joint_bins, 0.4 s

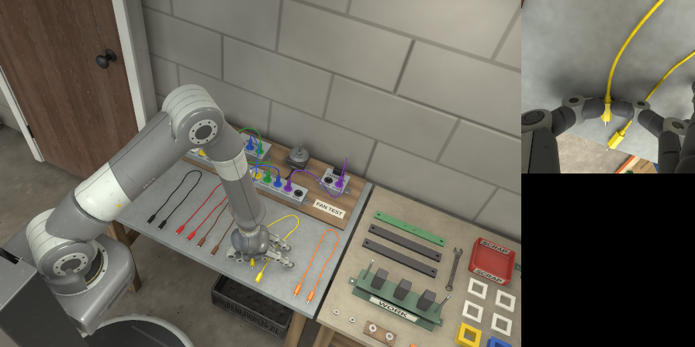R joints 32 48 -4 119 0 9 22, 437 -278 7, 5 -9 -99, 50 -86 10, 5, tips 0 -16 158, 30 113 167, 0 13 160, -30 116 164. Torso joints 843. Base. Camera -219 -559 1289, 59 25 -77, 46 -89 6

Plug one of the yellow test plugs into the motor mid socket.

128 122 127 130 127 133 127 0 128 130 127 128 124 130 128 126 126 128 119 133 128 128 128 128
